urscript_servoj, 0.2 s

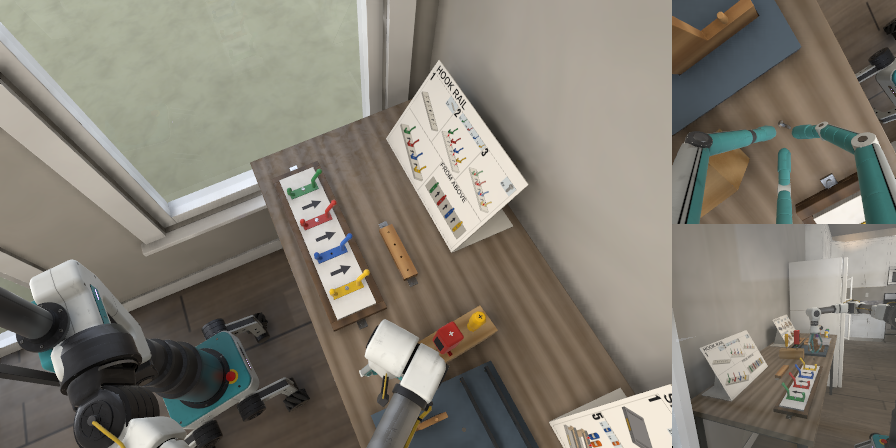R joints 104 68 -101 97 -87 86 100, 520 -351 69, 0 1 -100, -32 95 1, 22, tips 0 -17 200, 15 9 199, -14 9 199. Torso joints 277. Base. Camera 429 -460 1176, 15 40 -90, 85 -51 -9
servoj([1.8128, 1.1868, -1.7603, 1.6912, -1.5228, 1.5067, 1.7459])
rq_move(224)
set_thumb([0.000, -0.017, 0.200])
set_index([0.015, 0.009, 0.199])
set_middle([-0.014, 0.009, 0.199])
set_torso([0.277])
set_base([0.000, 0.000, 0.0000])

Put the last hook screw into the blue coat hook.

servoj([1.8099, 1.1880, -1.7617, 1.6931, -1.5268, 1.5030, 1.7519])
rq_move(223)
set_middle([-0.015, 0.009, 0.199])
set_base([0.000, 0.000, -0.0002])
